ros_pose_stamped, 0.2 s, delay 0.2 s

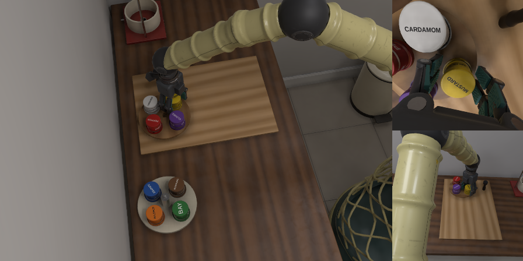R 751 -633 42, -1 0 -100, -86 -51 1, 68. Base. Camera 974 215 1341, -16 -47 -87, -91 41 -5
pose: {position: {x: 0.7505, y: -0.6334, z: 0.0417}, orientation: {x: 0.868, y: -0.497, z: -0.003, w: 0.004}}
gripper: {position: 0.0677}
base: {forward: 0.0000, left: 0.0000, turn_left: 0.000}

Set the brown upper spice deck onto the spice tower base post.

pose: {position: {x: 0.7503, y: -0.6338, z: 0.0411}, orientation: {x: 0.868, y: -0.497, z: -0.003, w: 0.004}}
gripper: {position: 0.0277}
